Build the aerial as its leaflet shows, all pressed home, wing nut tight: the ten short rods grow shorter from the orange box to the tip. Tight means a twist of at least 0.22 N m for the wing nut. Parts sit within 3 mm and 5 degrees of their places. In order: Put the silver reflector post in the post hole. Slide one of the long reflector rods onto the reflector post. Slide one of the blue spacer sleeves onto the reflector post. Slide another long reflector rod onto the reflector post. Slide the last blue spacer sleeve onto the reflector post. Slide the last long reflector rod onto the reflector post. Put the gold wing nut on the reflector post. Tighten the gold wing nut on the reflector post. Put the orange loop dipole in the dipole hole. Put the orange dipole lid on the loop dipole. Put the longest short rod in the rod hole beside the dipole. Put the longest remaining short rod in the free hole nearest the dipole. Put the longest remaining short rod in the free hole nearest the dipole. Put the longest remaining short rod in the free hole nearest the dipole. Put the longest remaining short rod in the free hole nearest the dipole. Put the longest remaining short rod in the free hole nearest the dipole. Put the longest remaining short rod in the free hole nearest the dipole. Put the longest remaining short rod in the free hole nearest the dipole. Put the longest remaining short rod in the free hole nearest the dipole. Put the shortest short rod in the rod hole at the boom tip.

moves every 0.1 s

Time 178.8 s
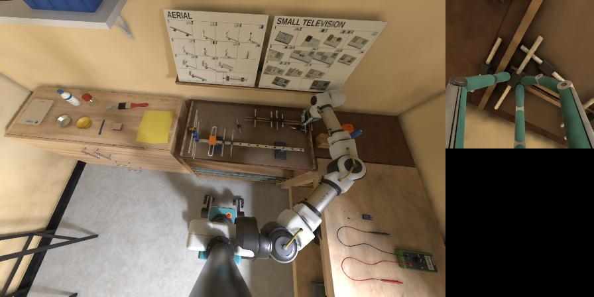C569 R636722384501599514401500510016t500474699i507504699m493504699e618645282

hold
Rt500505500i496498500m503498500
R498497498t500501500i499499500m501499500
R498488497t500510497i488492494m512493495
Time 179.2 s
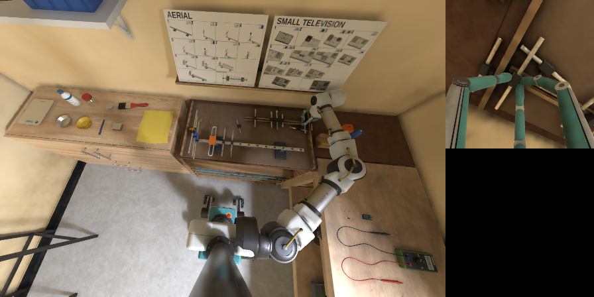C569 R636722384501599514401500510012t500477700i505504700m494504700e618645282

R494479495t500519493i477486487m523487488
R480475489t500525491i470482483m530483483
R463477483501500500500e513488482
R447480476501500501500e517489476
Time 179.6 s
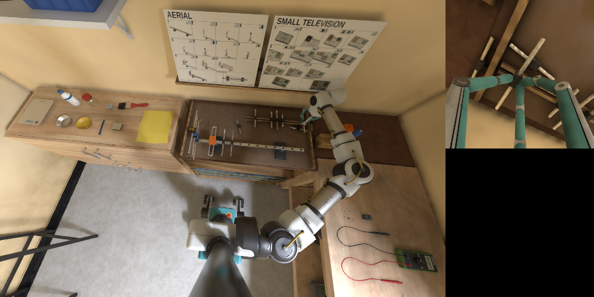C569 R629715381502599514401500510007t500480698i503503699m496503699e621642278

R435479472e515489478
R428480470500500502500e512493481
R426481470e508492485
R426482470e504493492
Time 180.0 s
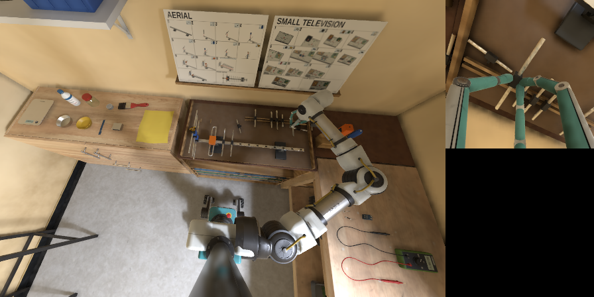C569 R606709371501599515401499511007t500480698i503503699m496503699e626638270

R425483471e501493496
R425485471500500501500e498492501
R424486472500500502500e496492504
R424488471e493490508
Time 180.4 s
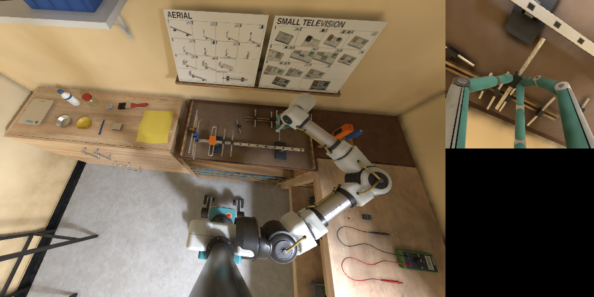C569 R581704362500599516401498511007t500480698i503503699m496503699e626635270

R424489471
R424491472
R424493472
R424496473e480491524
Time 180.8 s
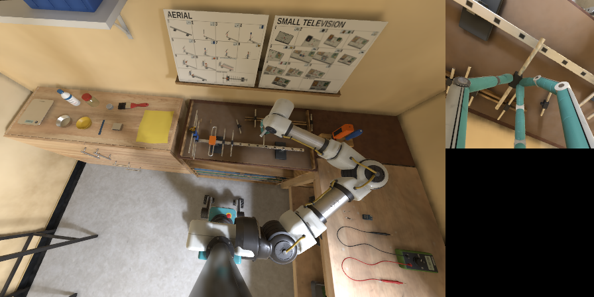C569 R559701354499599516401498511007t500480698i503503699m496503699e622631275

R424499473500500502500e476490526
R425503473e472489528
R429508474499499502500
R443513479
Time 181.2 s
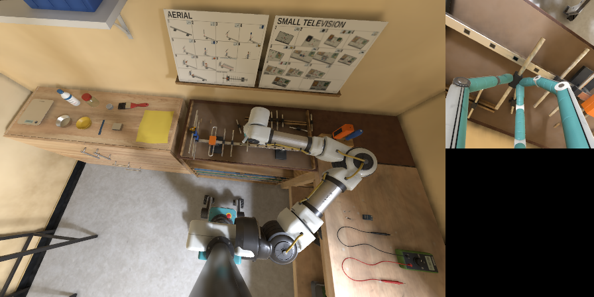C569 R531703344498599515401496510007t500480698i503503699m496503699e612627285

R460515485
R478512491
R490506495500500501500
hold
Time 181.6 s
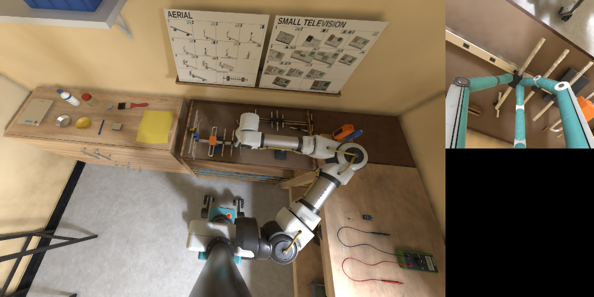C569 R523706341497599515401496510007t500480698i503503699m496503699e608628290

R499499499500500501500
hold
R500500499
R500506499
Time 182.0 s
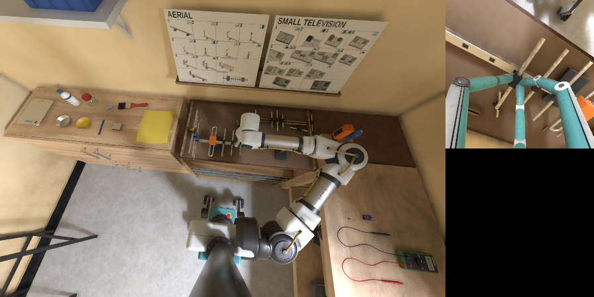C569 R524707341496599515401495510007t500480698i503503699m496503699e608628290

R500512499500499500500
R500515499
R500514499
R499509499
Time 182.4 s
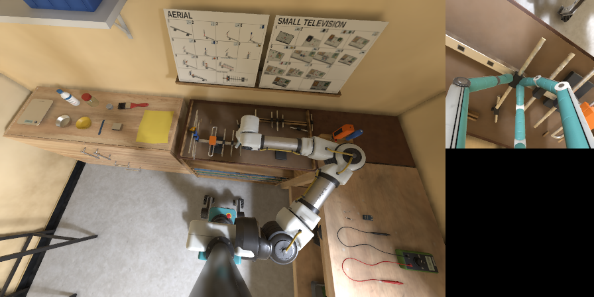C569 R524711341496599515401495509007t500480698i504503699m496503699e608631290

hold
hold
hold
R499507499t500534486i458475472m541475472
R499512499t500542480i450470461m550470462
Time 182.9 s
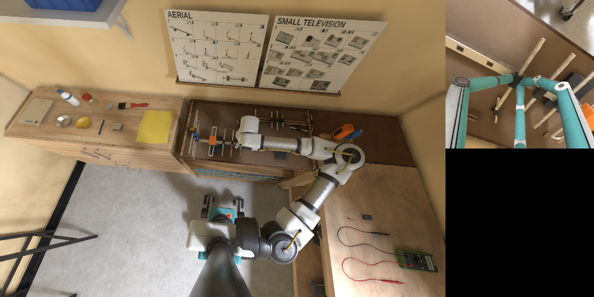C569 R524712341496599515401495509006t500481698i503503698m497503698e608631291

R499516499t500543480i449469460m551470461
R499519499
R498519499
R498515500t500542481
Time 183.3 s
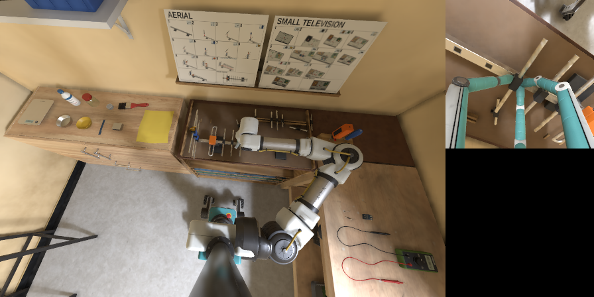C569 R524714342497599516401495509006t500482697i502503698m497503698e608633292

R498502499e501497498
R498493499e501494497
R498491499
R498492499
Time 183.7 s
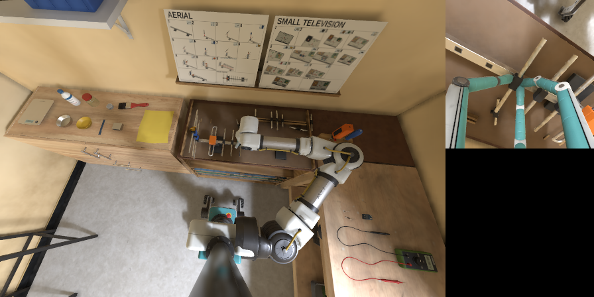C569 R524714341497599514401495509006t500481697i502503698m497503698e608632291

R498492499501500500500
Rm551469460
R498493499
Rt500512495i477485487m523485487
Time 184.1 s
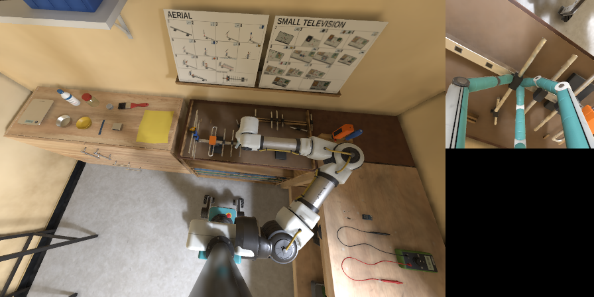C569 R524714341496599515401495509006t500481697i503503698m497503698e608632290

Rt500486500i505501501m496501501
Rt500483500
Rt500482500
Rt500495501
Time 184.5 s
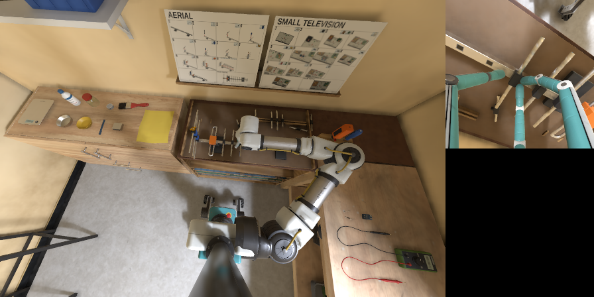C569 R524712342496599515401495509024t500462697i507504699m493504699e608631291

Rt500506501
Rt500510501i500500501
Rt500507500m499500500
Rm498500501
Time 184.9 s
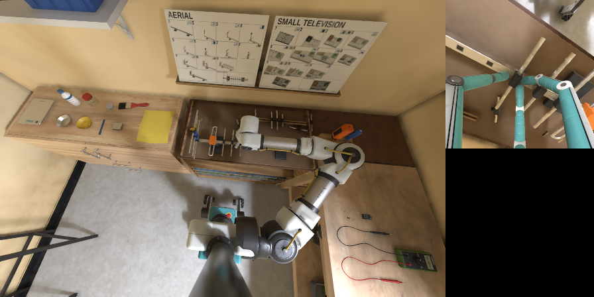C569 R524712341496599515401495509018t500472698i507505700m492505700e609631291

Rt500502500
Ri500499499
Rm501499500
Ri500499498
Ri500498499
Rm502499498
hold
R497493498i500498501m503499497
R494483497i500498502m502499499
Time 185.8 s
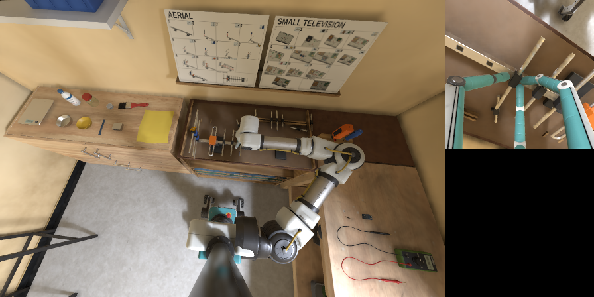C569 R524712341496599515401495509016t500473698i508504699m494504698e608631291

R500476501500500499500i500498502m500499500
R514477508501500497500t500499501i500500501m499500502
R533482518501500496500t500498501i500501499m498501501
R532489516t500497501m499501501
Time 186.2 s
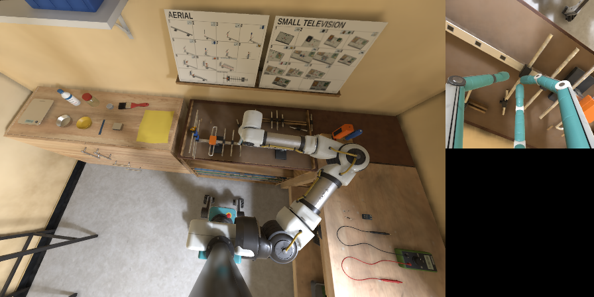C569 R530705345499599516400498509017t500472699i508503700m493504699e609628289

R520494510i500501499
Rt500498501
hold
Rt500499500
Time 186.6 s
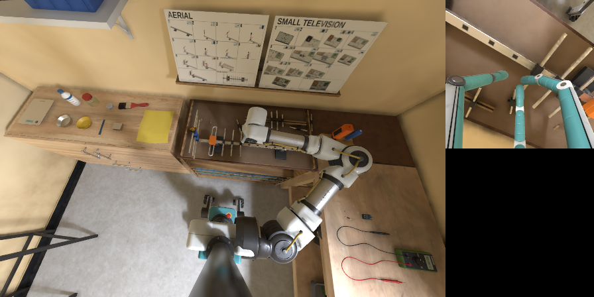C569 R533704346500599516400498509020t500469700i508504700m492505700e611629287

R502498501
R513496507500500499500
R526494514
R537494521501500498500
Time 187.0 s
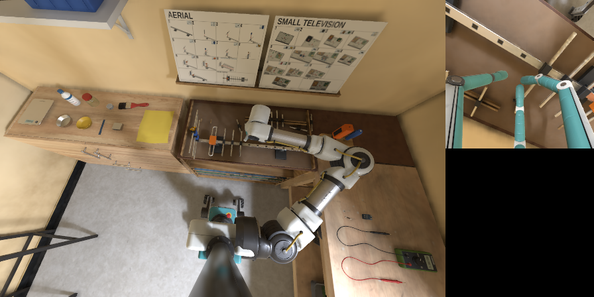C569 R538703349501599516400499509020t500469699i508504700m493505700e612629286

R543496524
R546498527
R546499527501499499500e513505487
R546501528
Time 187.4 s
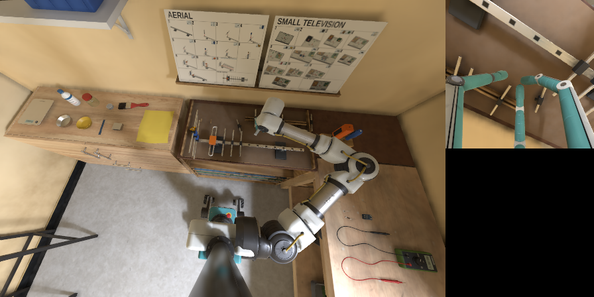C569 R554703358501599516400500508020t500469699i508504700m493505700e617631282

R545503528501500500500
R545505529
R545508529
R544510528500501500500
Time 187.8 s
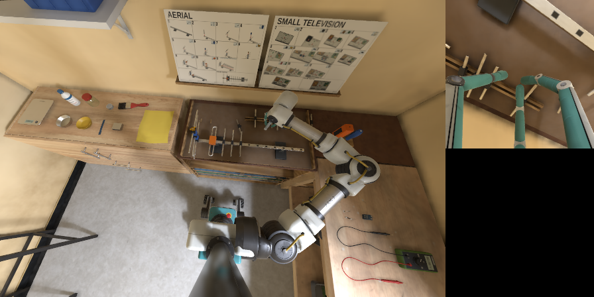C569 R567704367501599517400500509020t500469699i508504700m493505700e619634279

R543512528
R543514528499502500500e496508507
R540517527
R533517525498502499500
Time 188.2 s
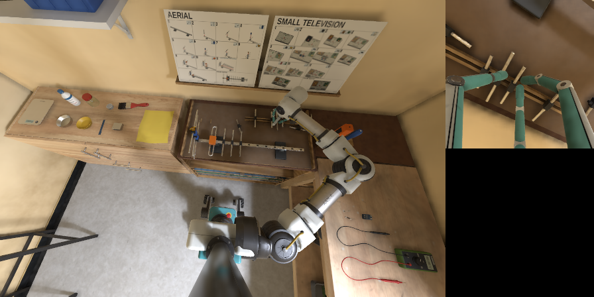C569 R584711378501599515401499510020t500469699i508504700m493505700e618637281

R523517520
R513511513
hold
hold
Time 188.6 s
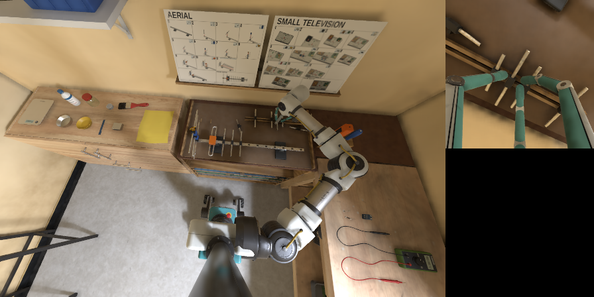C569 R589715383501599514401500511020t500469699i508504700m493505700e616639284

hold
hold
R499507507
R500515514500499500500
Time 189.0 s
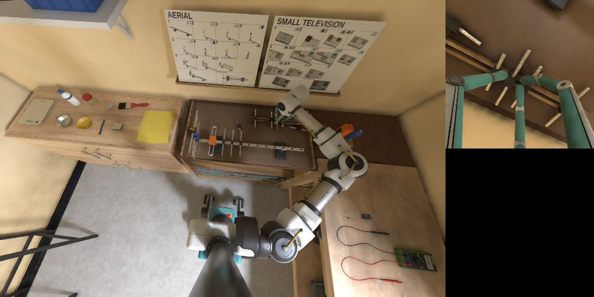C569 R589716384502599514401500511020t500469699i508504700m493505700e616639285

R500522519
R500521518
R500513511
hold
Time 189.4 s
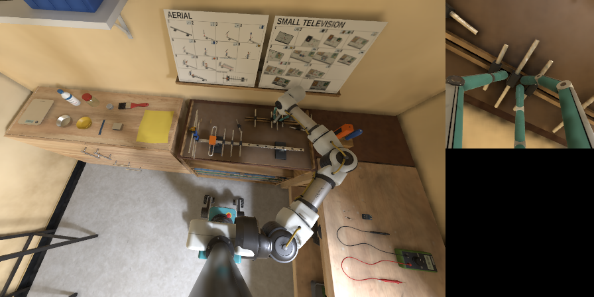C569 R589723389501599513401500510020t500469699i508504700m493505700e612643289

hold
hold
hold
Rt500505500i495498500m504497500
hold
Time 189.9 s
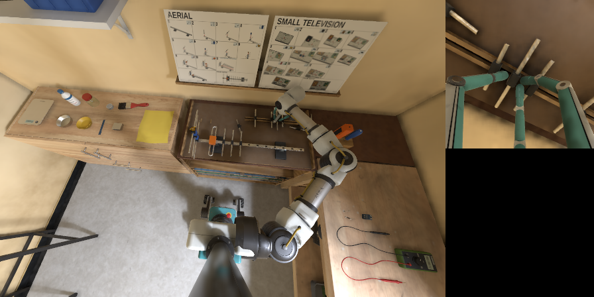C569 R589723389501599514401500510015t500472699i506503700m494503700e611643290

Rt500505500i495498500m504497500
Rt500505500
Rt500505500i497499499m504499499
R499497498t500501500i496498499
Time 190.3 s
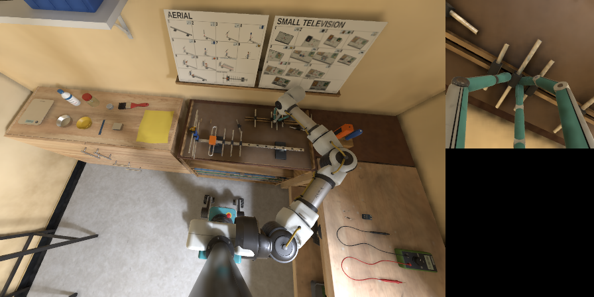C569 R589723389501599514401500510011t500476700i505503700m495503700e611643290

R498488493t500509497i485492493m515492493
R495477487t500518493i474485486m526486486e506489493
R485469475501500499500t500524491i468482481m532482481e513484484
R473468463e516483480
